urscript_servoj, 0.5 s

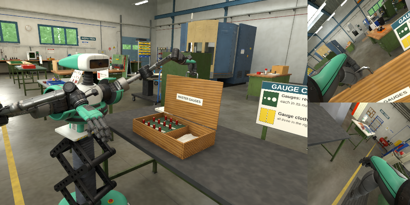R joints 110 93 -77 135 -108 76 -132, 442 -314 244, 17 -2 -99, 98 -9 17, 96, tips 15 -12 123, 21 106 124, 4 106 125, -13 107 121, -28 104 102. L joints 140 51 -105 77 45 -103 71, 574 483 438, 17 40 -90, -35 -83 -43, 0, tips 15 -43 123, 18 -52 124, 4 -47 123, -12 -49 121, -27 -57 109. Torso joints 226. Base. Camera 978 -843 573, -46 85 -25, 88 48 3
servoj([1.9134, 1.6261, -1.3399, 2.3566, -1.8790, 1.3212, -2.2957]) # right
rq_move(0) # right
set_thumb([0.015, -0.012, 0.123]) # right
set_index([0.021, 0.106, 0.124]) # right
set_middle([0.004, 0.106, 0.125]) # right
set_ring([-0.013, 0.107, 0.121]) # right
set_little([-0.028, 0.104, 0.102]) # right
servoj([2.4406, 0.8980, -1.8358, 1.3448, 0.7936, -1.8026, 1.2399]) # left
rq_move(255) # left
set_thumb([0.015, -0.043, 0.123]) # left
set_index([0.018, -0.052, 0.124]) # left
set_middle([0.004, -0.047, 0.123]) # left
set_ring([-0.012, -0.049, 0.121]) # left
set_little([-0.027, -0.057, 0.109]) # left
set_torso([0.226])
set_base([0.000, 0.000, 0.0000])

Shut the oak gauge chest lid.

servoj([1.9107, 1.6301, -1.3426, 2.3603, -1.8822, 1.3168, -2.2944]) # right
set_thumb([0.015, -0.013, 0.123]) # right
set_index([0.021, 0.106, 0.125]) # right
set_middle([0.004, 0.105, 0.125]) # right
set_ring([-0.012, 0.107, 0.121]) # right
servoj([2.4542, 0.8919, -1.8204, 1.5052, 0.7969, -1.9319, 1.3332]) # left
set_thumb([0.019, -0.070, 0.109]) # left
set_index([0.020, -0.039, 0.119]) # left
set_middle([0.005, -0.042, 0.121]) # left
set_ring([-0.012, -0.046, 0.120]) # left
set_little([-0.027, -0.054, 0.108]) # left
set_torso([0.227])
set_base([0.000, 0.000, 0.0003])
